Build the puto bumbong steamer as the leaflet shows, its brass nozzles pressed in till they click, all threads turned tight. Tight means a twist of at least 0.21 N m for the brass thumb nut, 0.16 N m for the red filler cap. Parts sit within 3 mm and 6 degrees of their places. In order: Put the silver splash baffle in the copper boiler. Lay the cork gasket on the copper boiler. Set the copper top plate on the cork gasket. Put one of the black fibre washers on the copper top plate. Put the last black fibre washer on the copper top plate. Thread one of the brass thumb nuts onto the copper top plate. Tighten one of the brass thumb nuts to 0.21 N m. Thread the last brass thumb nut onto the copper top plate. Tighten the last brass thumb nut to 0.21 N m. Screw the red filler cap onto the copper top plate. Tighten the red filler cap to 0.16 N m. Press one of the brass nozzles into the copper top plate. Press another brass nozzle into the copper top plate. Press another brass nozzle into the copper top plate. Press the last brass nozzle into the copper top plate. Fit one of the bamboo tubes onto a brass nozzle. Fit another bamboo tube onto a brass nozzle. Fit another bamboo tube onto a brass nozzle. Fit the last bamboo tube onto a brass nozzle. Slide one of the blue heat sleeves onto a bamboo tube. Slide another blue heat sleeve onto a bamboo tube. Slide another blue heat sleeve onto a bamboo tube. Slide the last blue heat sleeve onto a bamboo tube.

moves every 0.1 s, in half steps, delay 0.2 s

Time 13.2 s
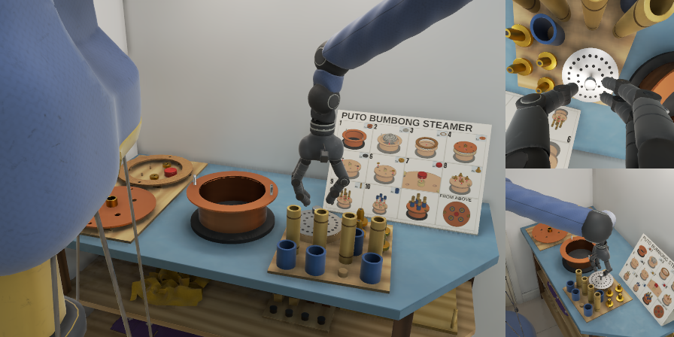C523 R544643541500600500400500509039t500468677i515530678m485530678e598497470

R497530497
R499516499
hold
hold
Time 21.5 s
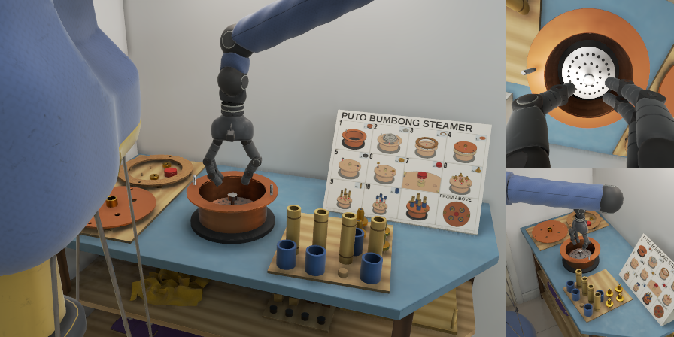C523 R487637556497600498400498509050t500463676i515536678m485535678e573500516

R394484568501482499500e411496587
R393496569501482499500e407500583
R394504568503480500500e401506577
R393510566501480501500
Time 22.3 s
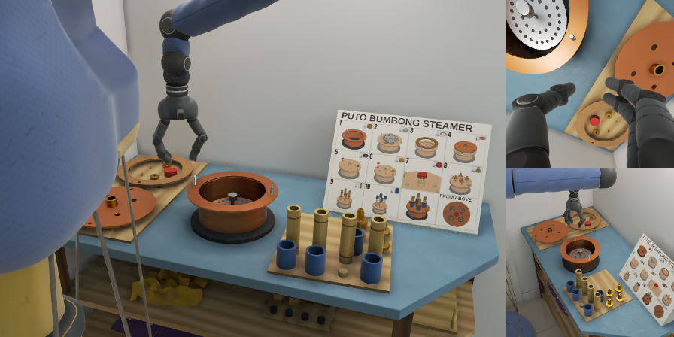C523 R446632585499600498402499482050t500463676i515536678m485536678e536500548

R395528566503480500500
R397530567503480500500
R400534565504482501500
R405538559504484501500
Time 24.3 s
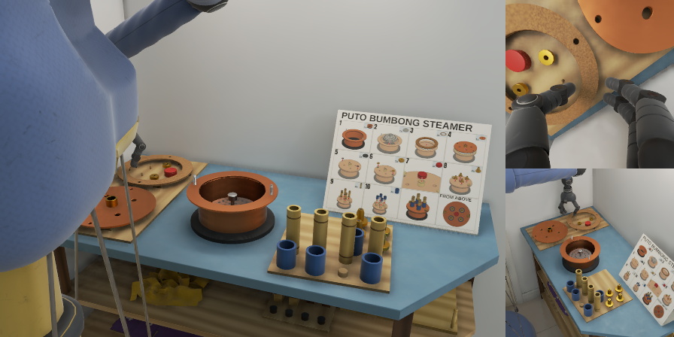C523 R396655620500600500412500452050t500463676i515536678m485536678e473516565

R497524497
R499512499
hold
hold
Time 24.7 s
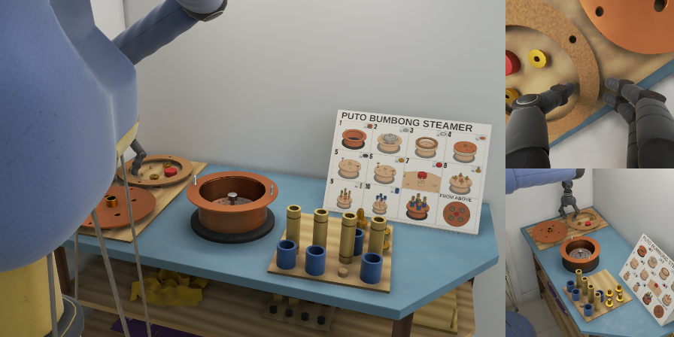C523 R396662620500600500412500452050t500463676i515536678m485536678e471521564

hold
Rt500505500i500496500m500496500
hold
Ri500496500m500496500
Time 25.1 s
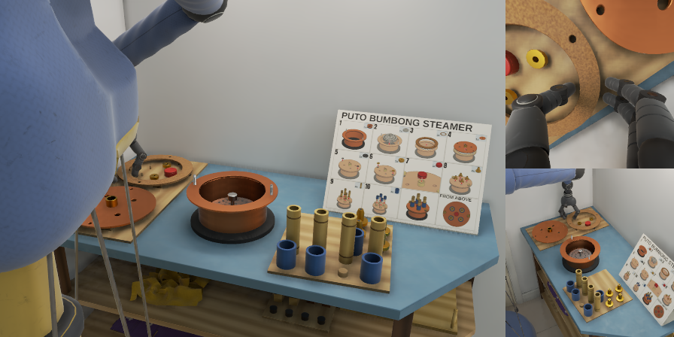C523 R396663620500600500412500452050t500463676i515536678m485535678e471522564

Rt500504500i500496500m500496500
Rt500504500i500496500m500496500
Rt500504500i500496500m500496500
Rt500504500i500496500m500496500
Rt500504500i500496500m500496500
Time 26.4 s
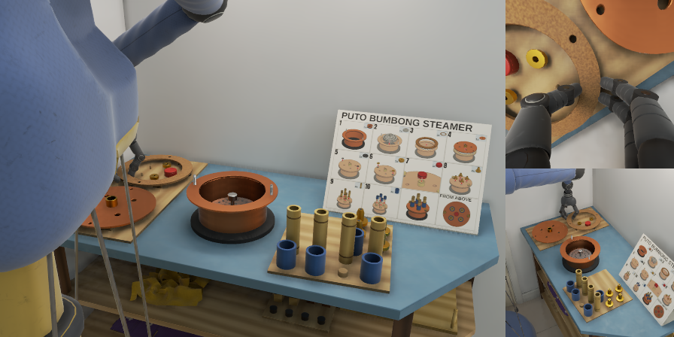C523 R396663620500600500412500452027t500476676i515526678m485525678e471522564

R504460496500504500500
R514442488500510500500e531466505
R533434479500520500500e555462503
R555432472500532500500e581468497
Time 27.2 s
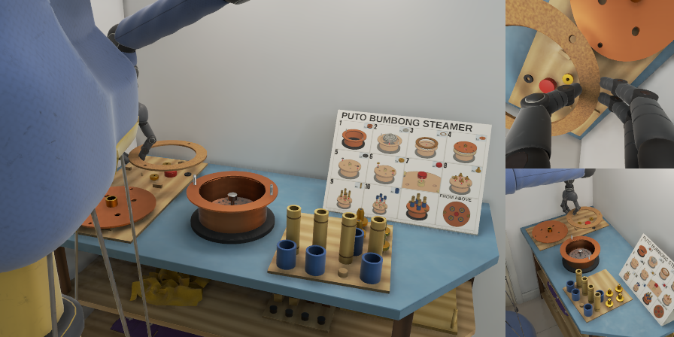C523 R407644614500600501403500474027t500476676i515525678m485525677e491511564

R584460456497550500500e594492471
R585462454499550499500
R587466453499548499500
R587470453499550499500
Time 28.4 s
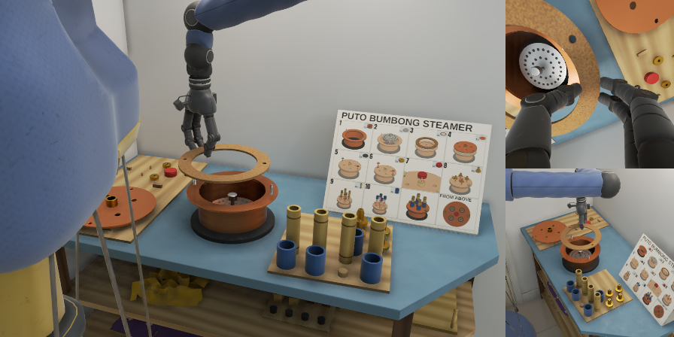C523 R467627583500600501440499580027t500476676i515525678m485525677e553501536

R512526490499510499500
R501512499
hold
R497496497
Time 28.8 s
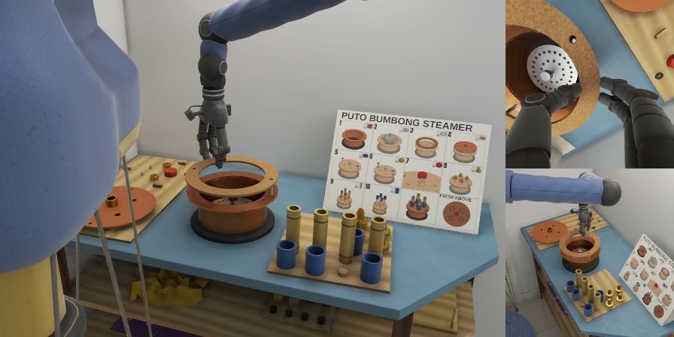C523 R475632579500600500452500588027t500476676i515525678m485525677e560505530

hold
hold
R500504497497500500500
R500510497497498500500
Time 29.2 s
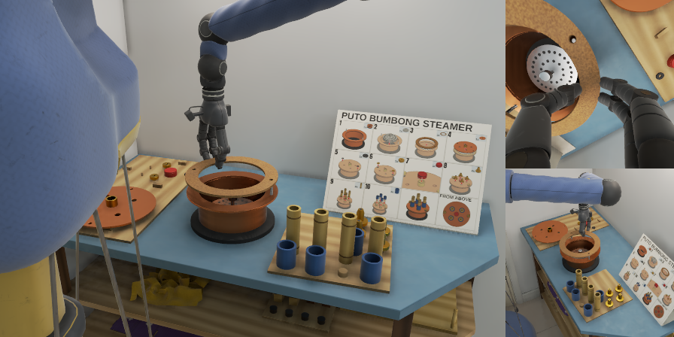C523 R475633579500600500453500588027t500476676i515525678m485525677e560505530

R499508499497498500500
R499502499
R497500497
R497502497
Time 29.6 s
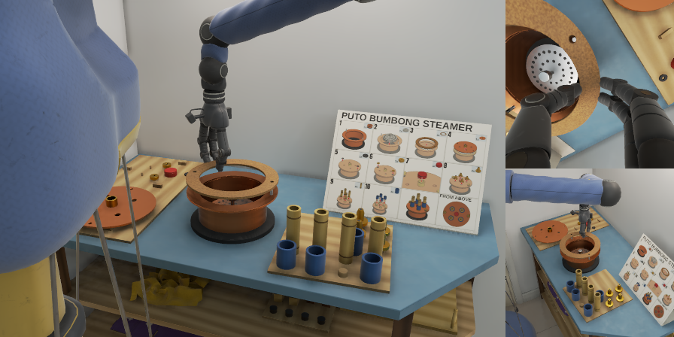C523 R475635579500600498452502588027t500476676i515525678m485525677e559506530

R499504499
R499504499
R499504499
R499504499
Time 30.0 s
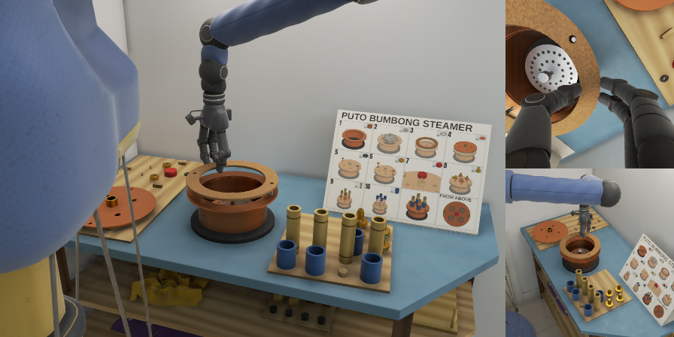C523 R475636579500600498452502588027t500476676i515525678m485525677e559507530

R497502497
hold
hold
hold
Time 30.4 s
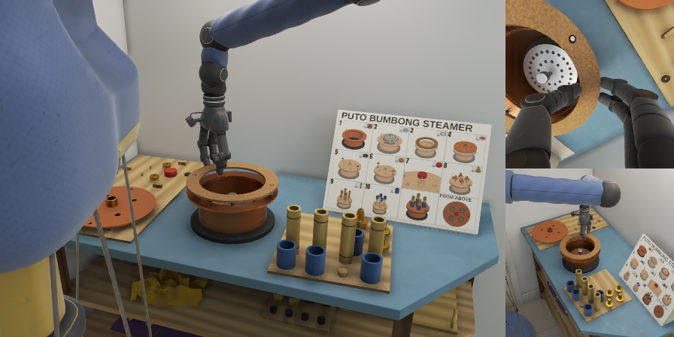C523 R475637579500600498452502588027t500476676i515525678m485525677e559508530

R499508499
R499520499
R497526497e496514502
R497522497e496512502
R497510500e500504500
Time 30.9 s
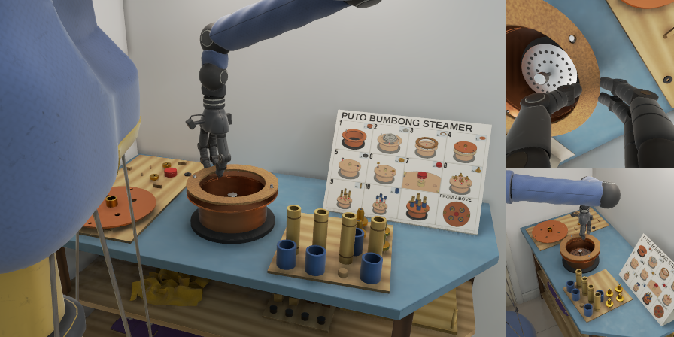C523 R475640579500600498452502588027t500476676i515525678m485525677e558509530

Re501502499
hold
hold
Rt500510497i500492498m500492498
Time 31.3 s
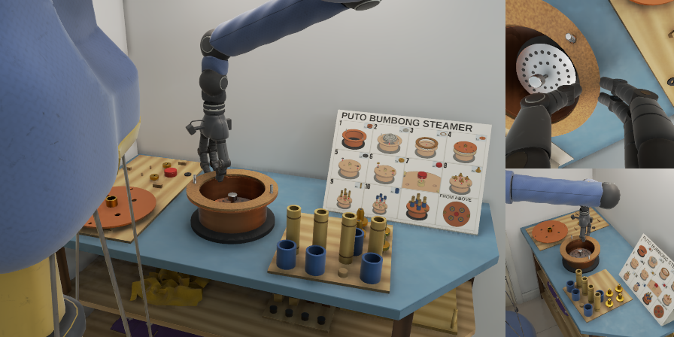C523 R475643579499600498452502588027t500476676i515525678m485525677e557510531

Rt500503499i500497499m500497499
Rt500499500i500501500m500501500
Rt500498500i500502500m500502500
Rt500497500i500503500m500503500
Rt500496500i500504500m500504500
Rt500491500i500507500m500508500
Rt500493500m500506500
hold
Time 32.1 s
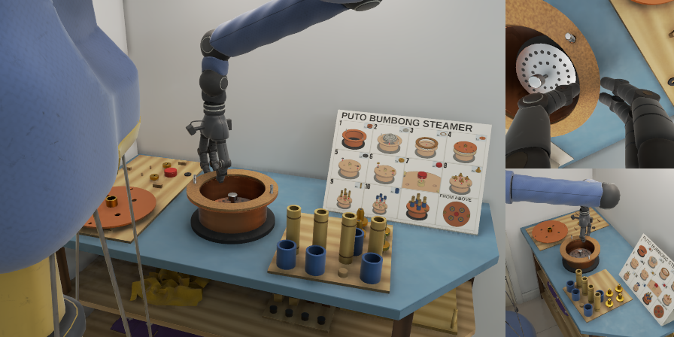C523 R475643579500600498452502588034t500471676i515528678m485528678e557511531

Ri500502500
R499494499
R499480499
R499464499
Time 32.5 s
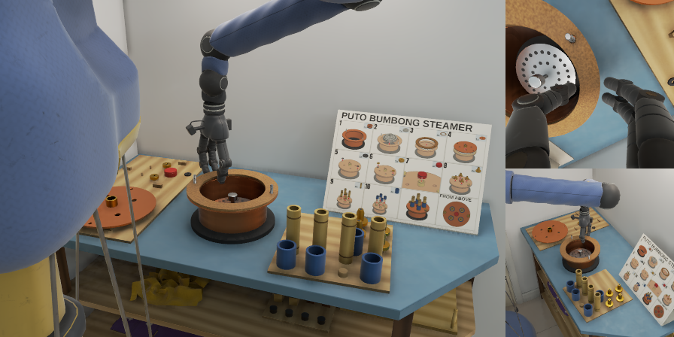C523 R475643579500600498452502588047t500464676i515534678m485534678e557510531

R497452497
R497450497
R499466499500500500500
R499486499
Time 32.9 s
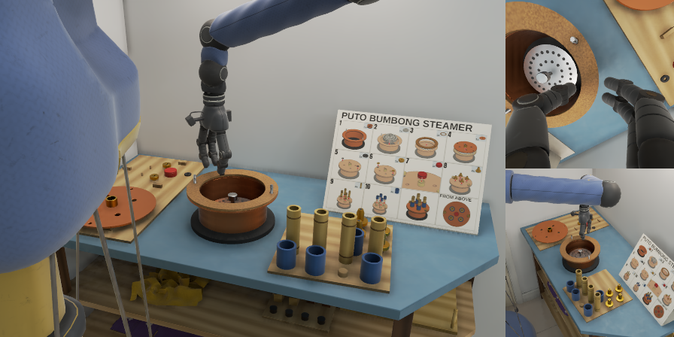C523 R475637579500600498452501588047t500464676i515534678m485534678e559507530

hold
hold
R491494497500498500500
R484488496500496500500t500504500i500497500m500498500
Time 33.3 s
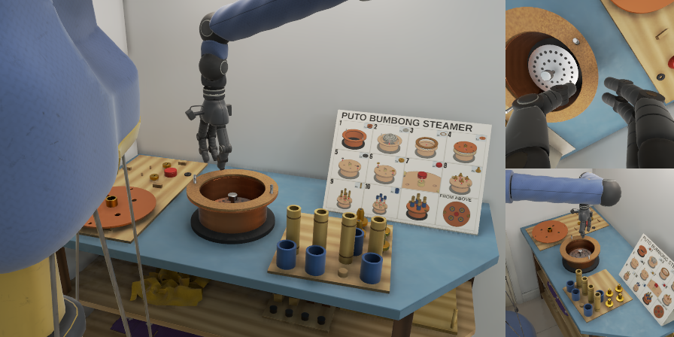C523 R475633579499600498452501588047t500464676i515534678m485534678e560505530

R463486492500490500500t500502500i500498500m500499500e479494519
R439490489501482499500t500505499i500496499m500496499e464498532
R412500485501474499500t500499500i500500501m500500501e447506544
R393510481500468500500m500500501e430512553
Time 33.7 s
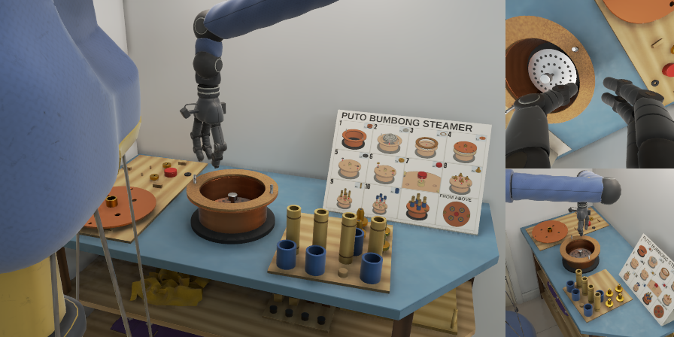C523 R469631578499600498447501585043t500467676i515532678m485533678e557504532

R378514480500464500500i500501501
R372520477501462501500
R368526476501462501500e398528555
R371530476501462501500e389528552
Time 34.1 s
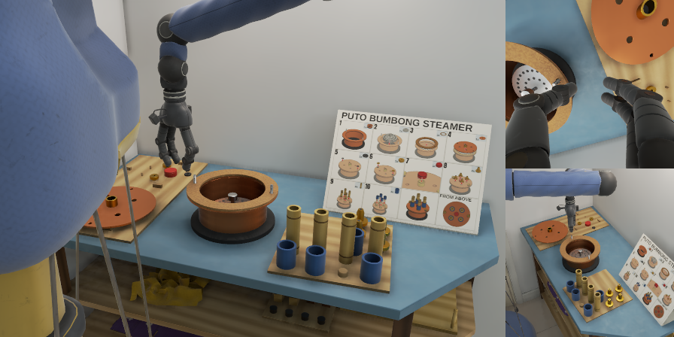C523 R445634575500600499427501569044t500466676i515532679m485533678e542506544

R374530479501462501500e391528545
R381534477501464501500
R395536480501470501500
R416534484501476501500
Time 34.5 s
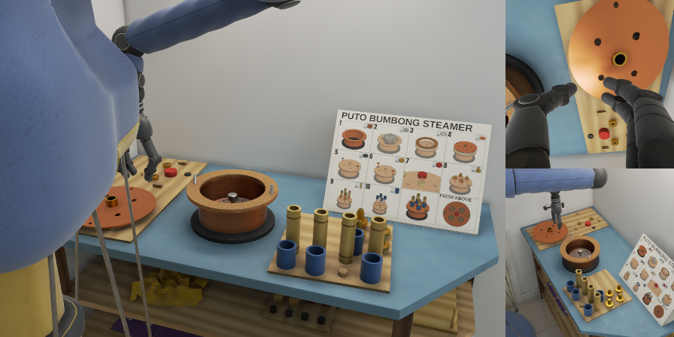C523 R417641571500600499411500545044t500466676i515532679m485532678e517512556

R443528490501482501500
R470524494503490500500
R487512496
R494502497
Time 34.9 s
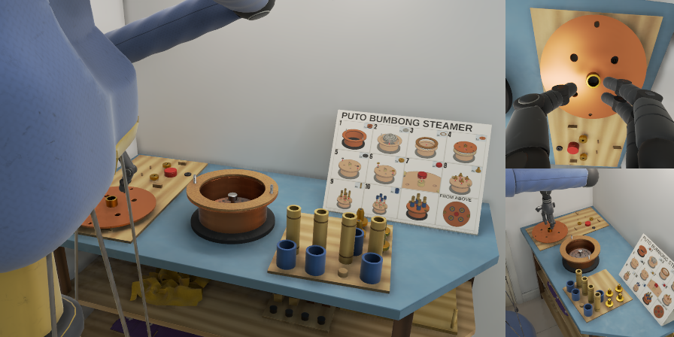C523 R401649568500600500404500529044t500466676i515532679m485532678e500519560

hold
hold
R497520497e496510499
R497540497500502500500
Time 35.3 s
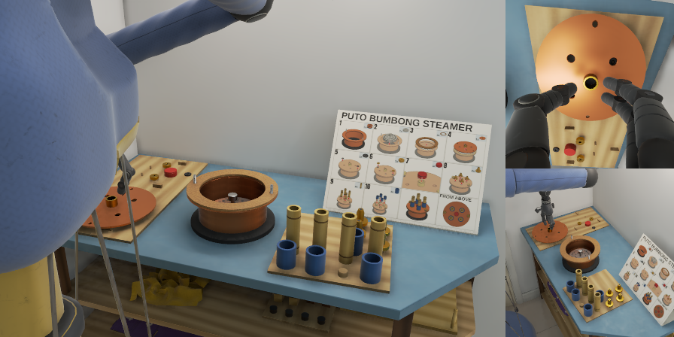C523 R401650568500600501404500528044t500466676i515532679m485532678e498521561

R499542499
R499532499
R499516499500500500500
hold
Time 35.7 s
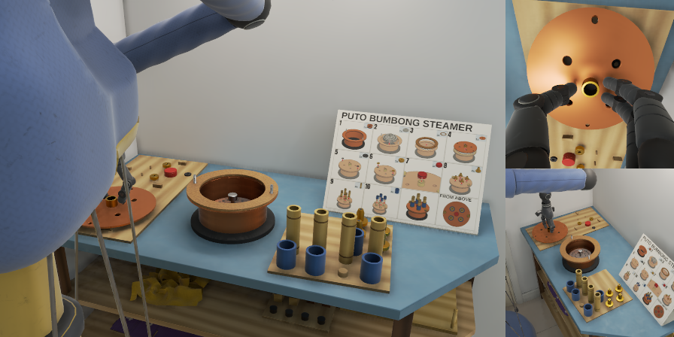C523 R400658568500600500404500529044t500466676i515532679m485532678e496525560

hold
hold
Rt500503501i500495500m500495500
Rt500504501i500494500
Rt500505500m500494500
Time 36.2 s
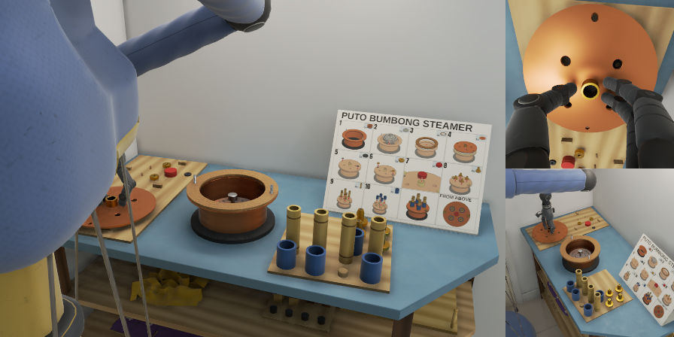C523 R400659568500600500404500529044t500466676i515532678m485532678e496526559

Rt500506500i500494500m500494500
Rt500506500i500494500m500495500
Rt500505500i500494500m500494500
Rt500500499i500494500m500495500
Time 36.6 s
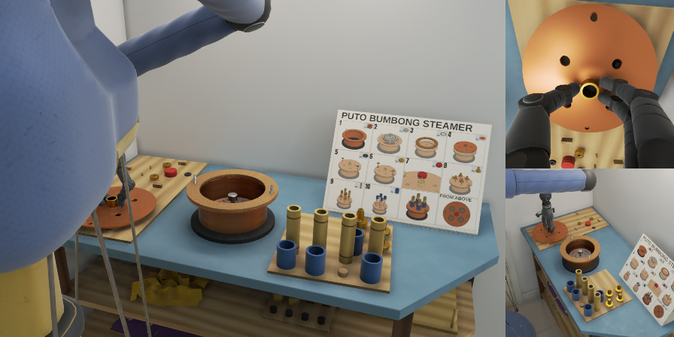C523 R400659568500600500404500529031t500472677i515525678m485525678e496526559

Ri500499500m500494500
Rt500507498i500496499m500497499
Rt500517495i500491497m500492497
Rt500525491i500484494m500486494
Rt500525490i500482493m500483493
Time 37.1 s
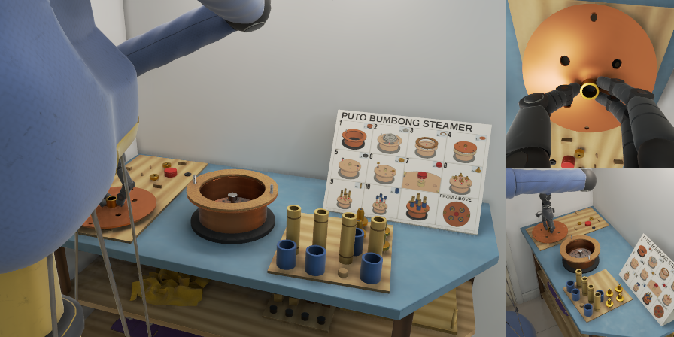C523 R400659568500600500404500529025t500473676i515521678m485520678e496526559

R497496500t500524490i500481493m500482493
R499484499
R499468499
R504442498500496500500i500481492
R514416497500490500500e527446506
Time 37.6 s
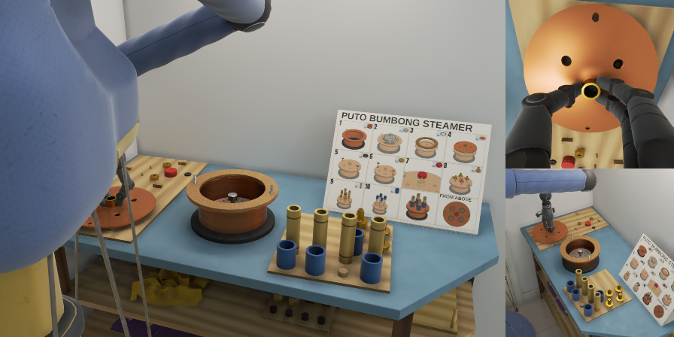C523 R401659568500600500404500529021t500477676i515521678m485520678e497526559

R537406493500480500500e544430503
R556410490500470500500e562428496
R576424490500462500500e576432487
R586436488499456499500e579436481
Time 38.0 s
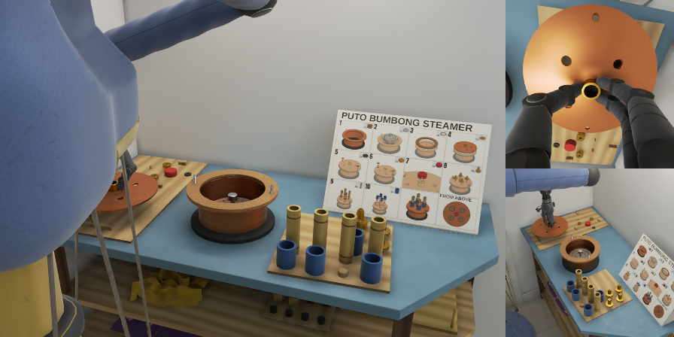C523 R405644567500600500402500522021t500477676i515521678m485520678e503516560

R593446489499450499500e587442473
R594456488499448499500e591448465
R599464486499448499500e591452460
R599470484499446499500e591460454
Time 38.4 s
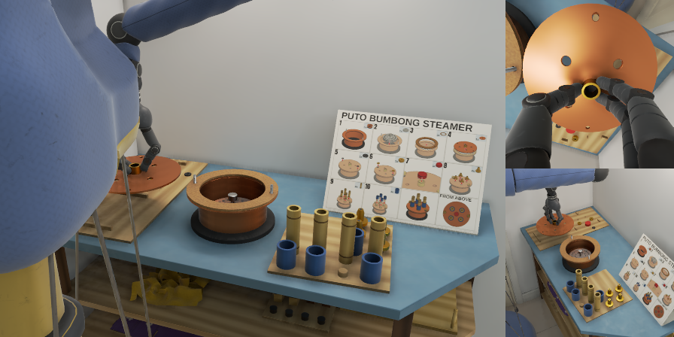C523 R423631565500600501401500489021t500477676i515520678m485520678e521502556

R600476485499446499500e594464448
R603480485499446499500e589466444
R603484485500444500500e588474440
R602488486500446500500e588478434
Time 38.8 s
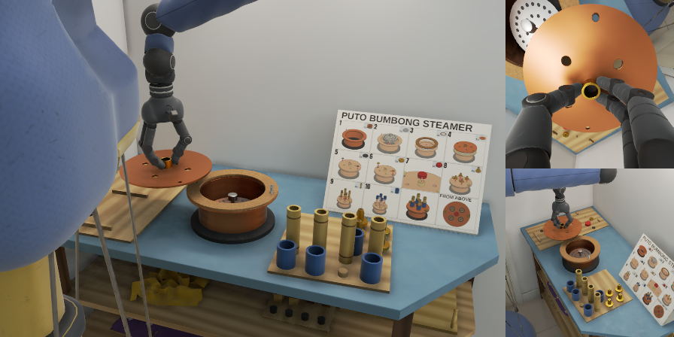C523 R446626562500600500413500450021t500477676i515520678m485520678e540493546

R603492488499446499500e581482433
R600500485499446499500e573488435
R590506487500450500500e565494438
R575510488501460499500e550494448
